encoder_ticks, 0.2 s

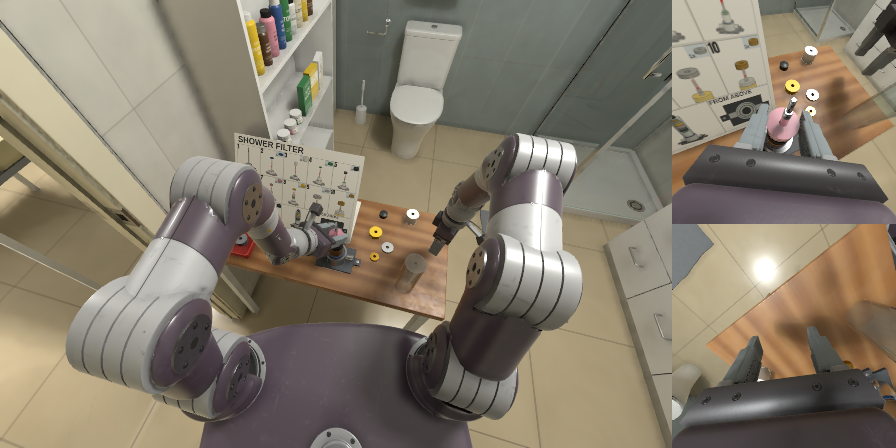R joints 19 31 37 86 0 26 -69, 432 -320 91, 0 0 -100, -77 64 0, 64. L joints -14 6 66 100 143 45 6, 427 -2 152, 54 -57 -62, -73 -68 0, 43. Torso joints 734. Base. Head 0 56. Camera 14 -1 818, 56 0 -83, 0 -100 0
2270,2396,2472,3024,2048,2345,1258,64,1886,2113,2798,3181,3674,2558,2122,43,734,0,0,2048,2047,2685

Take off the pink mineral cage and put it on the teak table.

2269,2396,2472,3024,2048,2345,1258,64,1887,2113,2800,3180,3675,2560,2118,3,734,0,0,2048,2048,2684
